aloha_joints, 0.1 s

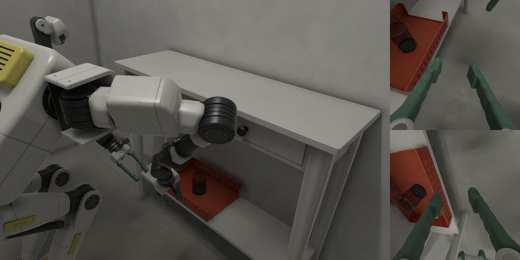R joints -40 119 25 131 -8 -43 44, 460 -358 192, 36 11 -93, -93 18 -33, 50. L joints 88 22 -90 102 -18 -26 -143, 490 -131 194, 17 -77 -62, -98 -8 -17, 49. Torso joints 94. Camera -250 -1004 1055, 70 53 -48, 61 -79 2
[1.537, 0.375, -1.578, 1.787, -0.317, -0.460, -2.497, 0.40, -0.704, 2.071, 0.428, 2.291, -0.147, -0.757, 0.759, 0.40, 0.094]

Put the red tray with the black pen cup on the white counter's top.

[1.542, 0.381, -1.562, 1.824, -0.334, -0.497, -2.498, 0.40, -0.664, 2.045, 0.416, 2.325, -0.164, -0.769, 0.753, 0.40, 0.073]
